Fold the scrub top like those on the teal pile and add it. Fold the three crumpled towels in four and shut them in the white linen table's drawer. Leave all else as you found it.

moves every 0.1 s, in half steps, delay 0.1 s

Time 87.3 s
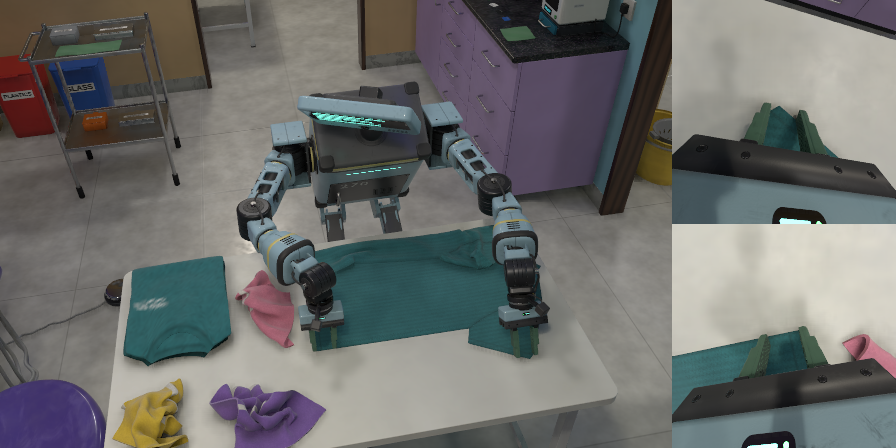C541 R481838521503598483401500483042e433787592 L610837510509585448401500483037e602790616

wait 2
R500502500
R500504500
hold
R500502498
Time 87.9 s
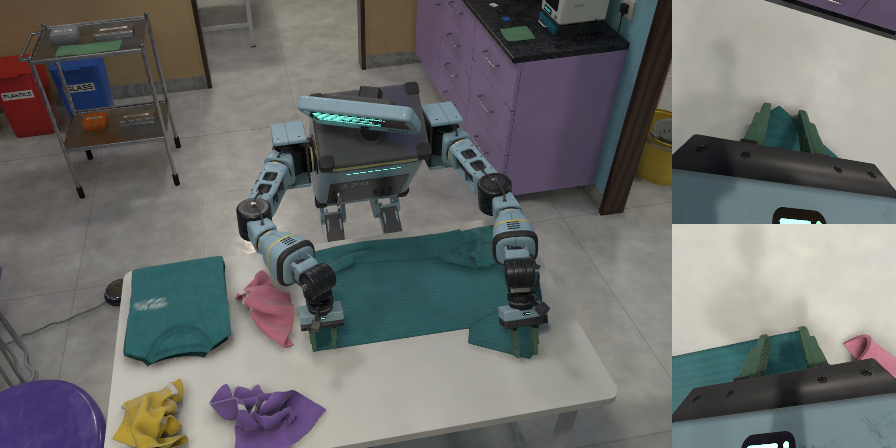C541 R481838521503598483401500483042e433787592 L610837510509585448401500483037e603790616

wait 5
R500504498
hold
hold
hold
R500506498
hold
hold
R502506500500500500493 L500506498500500500494
R504506500500500500490 L502506500500500500490
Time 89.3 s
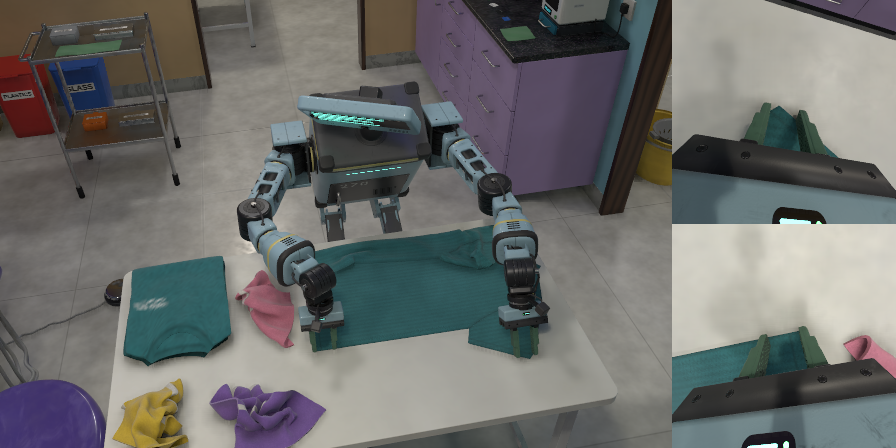C541 R481839521503598483401500483040e433787592 L610837510509585448401500483035e603790616

R506506500
R506506498502500500492 L504506500502500498495
R506506498
R506506500500500500496 L502506498500500498495
